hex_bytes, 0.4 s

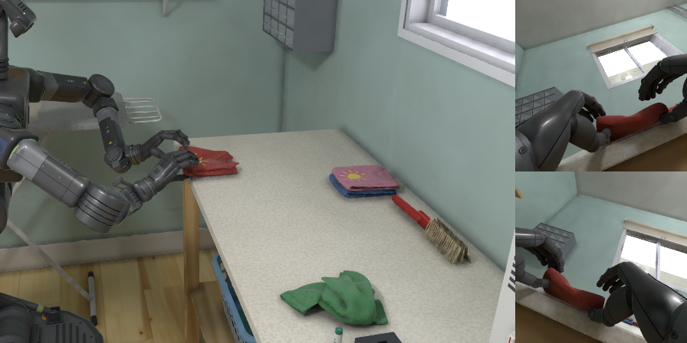R -180 741 1710, 71 26 65, 27 -96 8, 42, tips 16 15 125, 21 72 126, 4 72 125, -13 73 122, -28 75 109. L -210 740 1822, 95 25 -16, -26 96 -8, 26, tips 16 -30 122, 21 -69 125, 4 -73 124, -13 -71 122, -28 -73 109. Base. Camera 1638, 1 40 92, 100 -3 0

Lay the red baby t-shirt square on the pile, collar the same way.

7FE813818800800800D788138BC7D67FF77B7DC8007D27F38007A88007FF7B68007FB7F8811800800800A097E98AA8268007B08107FE7E880F8007DF8008007DE801800800800
